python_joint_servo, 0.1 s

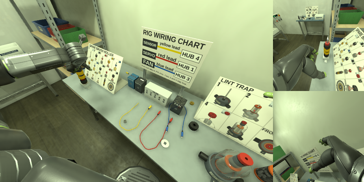R joints 153 25 145 128 112 96 85, 411 -297 438, 46 89 0, 82 -42 39, 96, tips 15 -12 123, 21 106 124, 4 106 125, -13 107 122, -28 104 102. L joints 109 73 -111 105 -132 89 -40, 494 506 269, 52 5 -85, 10 -100 0, 51, tips 15 -1 124, 15 -92 125, 7 -44 74, -10 -40 66, -21 -39 60. Torso joints 388. Base. Head 17 46. Camera 68 25 631, 67 21 -72, 30 -95 0
right.servo_j([2.664, 0.436, 2.528, 2.240, 1.952, 1.674, 1.479])
right.gripper.move(0.096)
right.move_thumb(0.015, -0.012, 0.123)
right.move_index(0.021, 0.106, 0.124)
right.move_middle(0.004, 0.106, 0.125)
right.move_ring(-0.013, 0.107, 0.122)
right.move_little(-0.028, 0.104, 0.102)
left.servo_j([1.896, 1.269, -1.932, 1.836, -2.310, 1.550, -0.698])
left.gripper.move(0.051)
left.move_thumb(0.015, -0.001, 0.124)
left.move_index(0.015, -0.092, 0.125)
left.move_middle(0.007, -0.044, 0.074)
left.move_ring(-0.010, -0.040, 0.066)
left.move_little(-0.021, -0.039, 0.060)
torso.move(0.388)
base.move(0.000, 0.000, 0.000)
head.move(0.301, 0.798)

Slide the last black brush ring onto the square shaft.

right.servo_j([2.664, 0.436, 2.527, 2.242, 1.952, 1.675, 1.478])
left.servo_j([1.882, 1.216, -1.922, 1.845, -2.284, 1.620, -0.623])
left.move_thumb(0.015, -0.002, 0.124)
left.move_little(-0.021, -0.039, 0.059)
